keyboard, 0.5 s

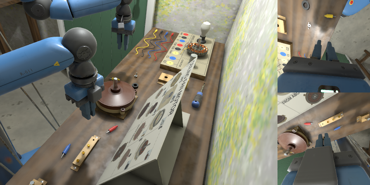R -117 443 408, 0 100 1, -60 0 -80, 8. L -40 451 847, 0 100 0, -97 0 24, 20. Base. Camera 1395, 5 65 76, 100 -8 0

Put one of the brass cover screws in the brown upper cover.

R> x8 B 23 101 -8.3
